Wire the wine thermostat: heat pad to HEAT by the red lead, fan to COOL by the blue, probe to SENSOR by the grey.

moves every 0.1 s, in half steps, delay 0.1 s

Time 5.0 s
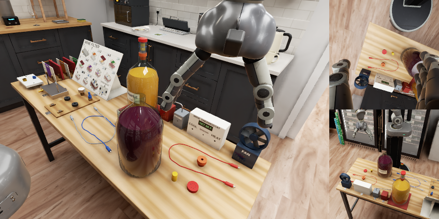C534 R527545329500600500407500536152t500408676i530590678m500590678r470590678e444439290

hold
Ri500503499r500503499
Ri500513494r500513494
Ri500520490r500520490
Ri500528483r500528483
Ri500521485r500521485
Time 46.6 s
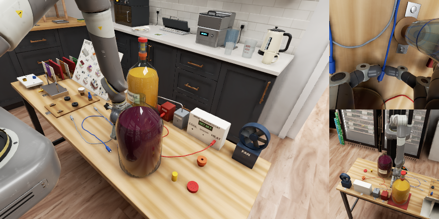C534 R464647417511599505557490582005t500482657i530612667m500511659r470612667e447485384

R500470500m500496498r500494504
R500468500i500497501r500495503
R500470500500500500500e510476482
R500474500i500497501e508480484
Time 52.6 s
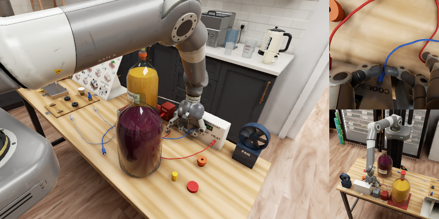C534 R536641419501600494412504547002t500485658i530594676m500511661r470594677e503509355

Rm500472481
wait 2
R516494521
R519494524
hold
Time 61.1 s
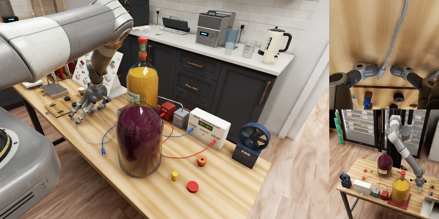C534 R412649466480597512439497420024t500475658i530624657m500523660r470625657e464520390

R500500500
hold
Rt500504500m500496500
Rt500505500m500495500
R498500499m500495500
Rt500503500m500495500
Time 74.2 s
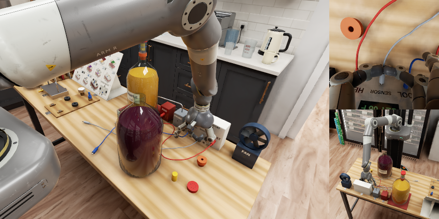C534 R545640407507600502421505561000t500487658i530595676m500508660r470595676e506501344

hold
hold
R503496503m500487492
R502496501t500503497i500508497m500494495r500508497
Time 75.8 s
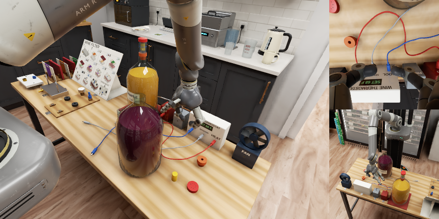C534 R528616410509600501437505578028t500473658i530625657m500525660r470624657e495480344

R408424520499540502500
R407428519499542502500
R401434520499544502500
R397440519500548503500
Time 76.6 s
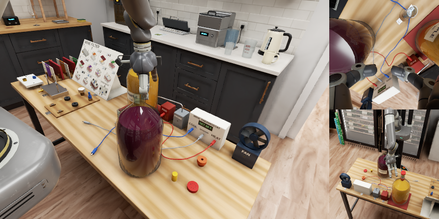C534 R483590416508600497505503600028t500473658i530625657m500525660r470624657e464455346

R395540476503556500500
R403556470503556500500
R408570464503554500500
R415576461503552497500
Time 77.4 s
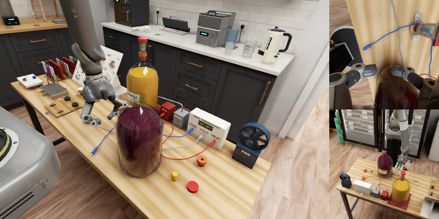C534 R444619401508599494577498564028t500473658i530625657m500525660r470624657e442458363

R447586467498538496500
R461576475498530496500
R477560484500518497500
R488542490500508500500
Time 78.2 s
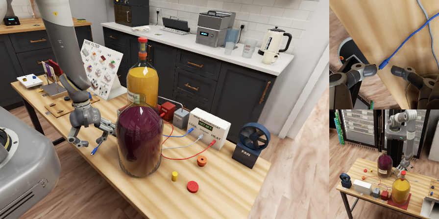C534 R432641394509599489592496539028t500473658i530625657m500525660r470624657e425476382

R503508497502500501500
R505518494504500501500
R506524492504500501500
R505526494503500503500
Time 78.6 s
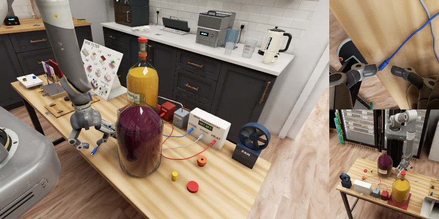C534 R433644393509599490592495539028t500473658i530625657m500525660r470624657e425477383

R503524497
R503522497
R500514500503500500500
R500508500
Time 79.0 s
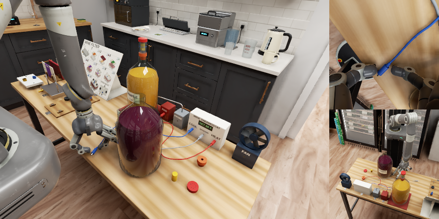C534 R433649392508599491592496539028t500473658i530625657m500525660r470624657e425482385

R496502502498504499500
R491500505496508499500
R484500510493516499500
R481500513491524498500
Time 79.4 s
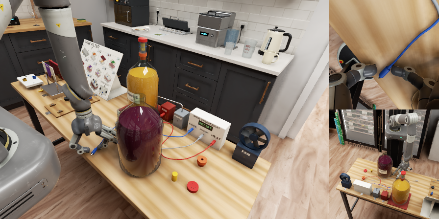C534 R432650393508599489594496534028t500473658i530625657m500525660r470624657e424483386

R479500516490528497500
R476500517488532498500e512514507
R480502515490528500500e518514507
R487502510494522501500
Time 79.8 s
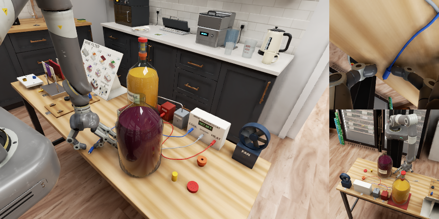C534 R427649396506598480599496513028t500473658i530625657m500525660r470624657e425485387

R492500506497512500500
hold
hold
hold
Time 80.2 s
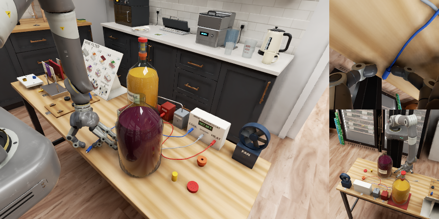C534 R426649397505597478600496505027t500474658i530625657m500525660r470624657e426486388

hold
hold
R510502498500502500500t500505500m500495500
R518502494500504500500
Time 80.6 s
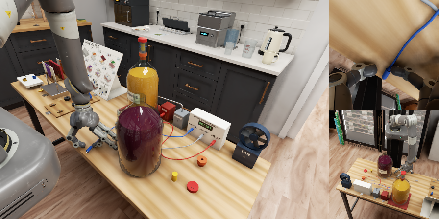C534 R426649397505597478600496505027t500474658i530625657m500524660r470624657e427486388

R517502496500504500500t500505500m500495500
R510502498m500495500
Rt500502500m500495500
Rt500502501m500495500
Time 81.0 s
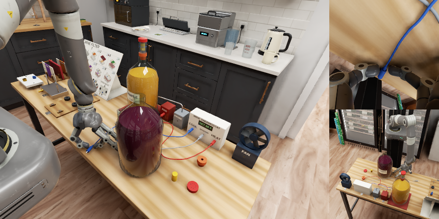C534 R429650397504597478600497503016t500479657i530625657m500518660r470624657e429486388

Rt500503501m500495500
Rt500503501m500495500
Rt500504500m500495500
Rt500504500m500498500
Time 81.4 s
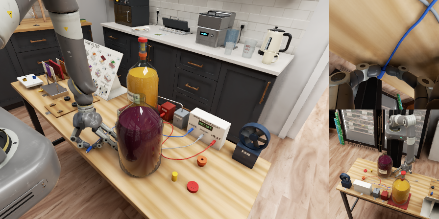C534 R429650397504597478600497503007t500481658i530625657m500512660r470624657e429486388

Rt500501499i500499501m500497498r500499501
Rt500502498i500493506m500494496r500496504
Rt500504497m500491494r500493506
R501500498i500492506r500491508
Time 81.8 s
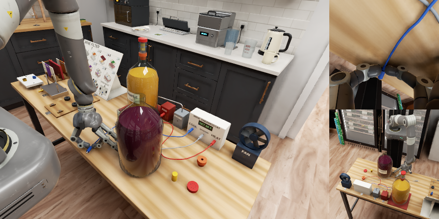C534 R429650397504597478600496503005t500482657i530622659m500511659r470622659e429486388

R501494498t500505498i500492506m500491496r500491507
R498488499i500492506r500493505
R498484499t500506497i500492506r500494504
R500480500t500504498i500492505m500494497r500495503
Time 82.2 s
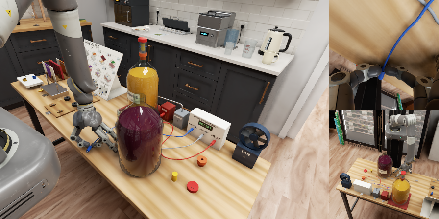C534 R429648396505597478600496503004t500482657i530614665m500510660r470611668e428485387

R500474500t500503499i500492505m500497499r500495503
R500470500i500492505
R500468500i500492504
R500470500i500495503m500496498
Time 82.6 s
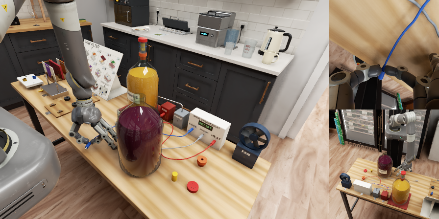C534 R429642396504597478600496503004t500482658i530605671m500511660r470606671e429480384

R500474500
R500480500i500501500
R501490498
hold
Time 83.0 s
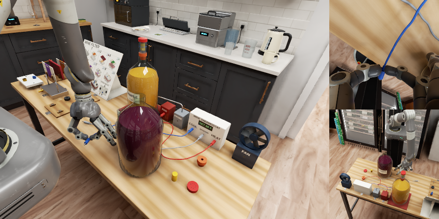C534 R429637397504597478600496503004t500482658i530602673m500511660r470606671e429476381

hold
hold
R506484515493502499500i500499500m500495497r500499500
R513466531486502499500t500503498i500497501r500498501
R520450548480502496500t500505498i500496502m500493497r500496502
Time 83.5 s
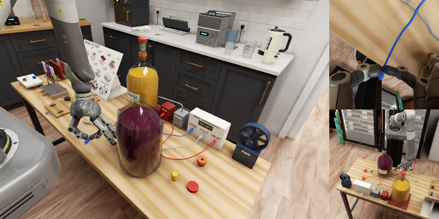C534 R429635397504597476600496503004t500482658i530602673m500510660r470605672e430475381

R524440559474502494500i500495502m500492496r500495503
R525430570471504494500t500506497i500496502m500491495r500495502e504524517
R530426577471502492500t500507496m500490494r500496502e499534523
R535426578475500490500i500498501m500489493r500497501e491540526
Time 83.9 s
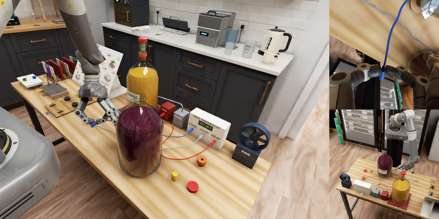C534 R434622410507591459600493501004t500483658i530597675m500510660r470600674e431477382

R533428579479498488500t500508496m500487493r500496502
R536426576483496489500
R541426570486494491500
R546424554491488498500
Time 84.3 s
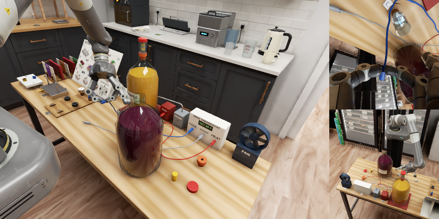C534 R442605427514583446599486504003t500483658i530595676m500510661r470596676e429486387

R555422534495484506500
R567424506499480514500
R581432481498476519500
R589446461496472517500
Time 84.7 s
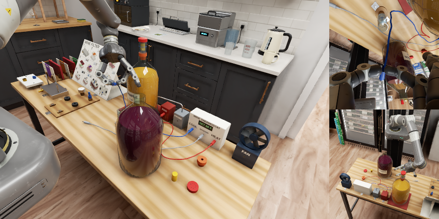C534 R454589434517581444598490515003t500483658i530595676m500510661r470595676e432484387

R590460450494470516500
R590472444493468512500
R591482440492468509500
R589490436492470506500e533464463
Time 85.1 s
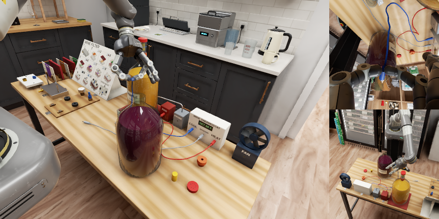C534 R474579424519582446593504537003t500483658i530595676m500510661r470595676e441474378

R590496434495472503500
R590504434497474503500
R587510432499474502500
R586516430500476500500
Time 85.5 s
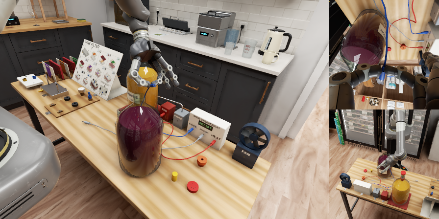C534 R494578410527581448582509556003t500483658i530595676m500510661r470595676e448466370

R586522430503480500500
R583528431506482499500
R580534431507482501500
R577538431509482502500
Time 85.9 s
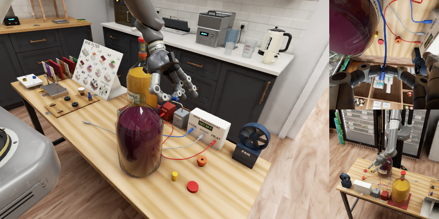C534 R514583394535582454572509569003t500483658i530595676m500510661r470595676e453461362

R577542431512482502500
R577546431513480503500
R574548432512480505500
R573552433512476507500e556506460
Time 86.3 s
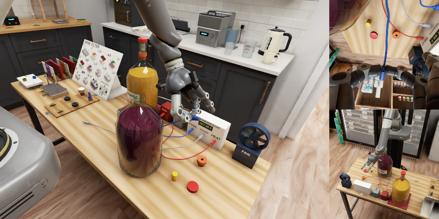C534 R531593379538585465561505579003t500483658i530595676m500510661r470595676e461459355

R575556434512472510500
R575558434511466512500
R571560439510462513500
R565556450509458515500e575528443
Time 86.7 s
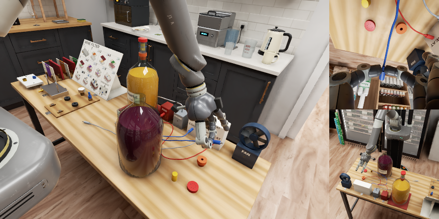C534 R547606365537590480542503591003t500483658i530595676m500510661r470595677e475462346

R559550460506454515500e572532440
R554546469504452514500e574534429
R548544480503450513500
R543544489503448513500
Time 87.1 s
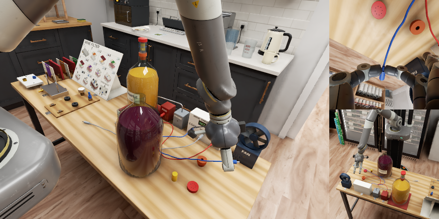C534 R560617356531595495509503600003t500483658i530595676m500510661r470595677e492469333

R540540499504444511500
R536538509505440509500
R532534518506440508500
R531532525506440508500
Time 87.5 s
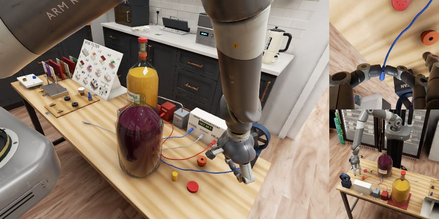C534 R568627356522597507466500594003t500483658i530595676m500510661r470595677e507481313

R530528533508440509500t500507496m500487491
R528530538508444509500
R528530544508448509500
R528530548509454508500
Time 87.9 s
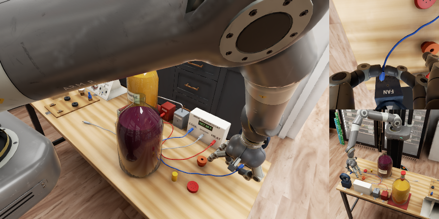C534 R575634363508598519429493570003t500483658i530595676m500510661r470595677e516500298

R524528543506468505500
R520522532503482503500
R510510519
Rt500506497m500488492
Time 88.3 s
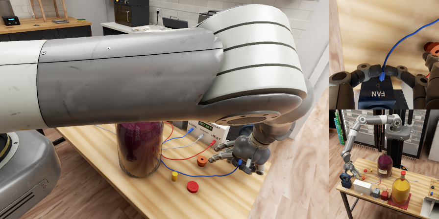C534 R580640372498597524414486549003t500483658i530595676m500510661r470595677e521517301

Rt500504499i500499501m500492495r500499500
R500500500501500498500t500503499m500493496
R500500500
Rr500501499
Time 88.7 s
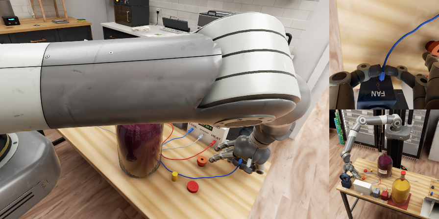C534 R580640373498597524414486548003t500483658i530595676m500510661r470594677e521518301

Ri500501499
hold
R502500501496504502500t500505497i500503498m500490493r500503499
R504498501492512506500t500507496i500502499m500487492
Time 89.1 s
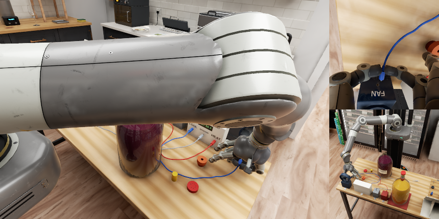C534 R580640372498597524414486549003t500483658i530595676m500510661r470595676e521517301

R506498505491514508500i500501500r500501500
R508500509t500509496i500499501m500485491r500499501
R508500512t500508496i500498501m500486491r500498501
R510498510r500498501
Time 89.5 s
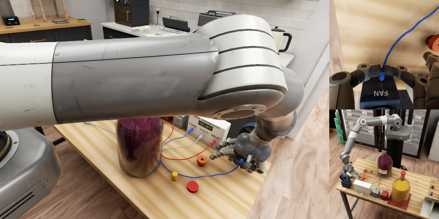C534 R582640374496598520418485555003t500483658i530596676m500510661r470596676e521519306

R511500512
R510500513
R508500512501498498500
R511498509503494497500
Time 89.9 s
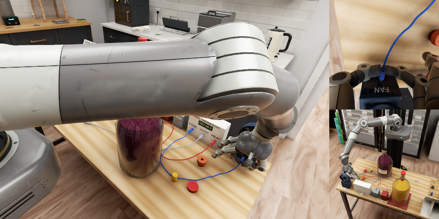C534 R584640377496598520418485555003t500483658i530595676m500510661r470595676e521521309

R510498510
R511498515501496498500t500509495m500484489
R513496516t500511494m500481487
R513496519t500512493m500479485
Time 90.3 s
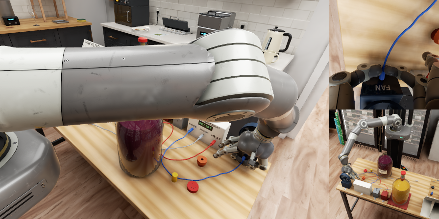C534 R585640377496598520416486552003t500484658i530595676m500510661r470595676e521523310

R512498517t500514492m500477483
Rt500515490m500475482
Rt500516490m500474481
hold
hold
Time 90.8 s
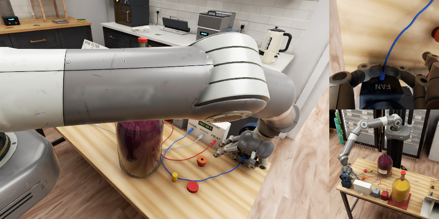C534 R586640378496598520416485552003t500484658i530595676m500511661r470595676e521524312

R505494509
R502494504
R499496502
R497496497
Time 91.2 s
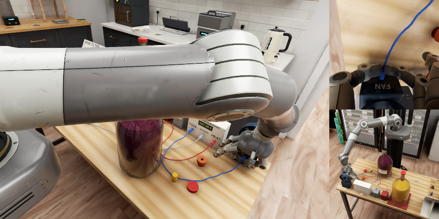C534 R586640378496598521416486552003t500484658i530595676m500510661r470595676e521523311

hold
hold
Rt500517489m500473481
R498498499t500515491i500504498m500477484r500503498
Rt500506495i500516492m500490492r500515492
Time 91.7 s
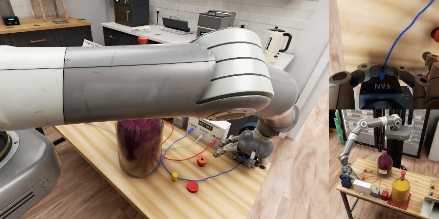C534 R585640378496598521416486552002t500484658i530595676m500510661r470595676e521522310

Rt500498499i500517491m500504498r500524485
Rt500495500i500519487m500509499r500521487
R498498499t500495500i500513490m500509499r500515489
Ri500513490m500507501r500509493
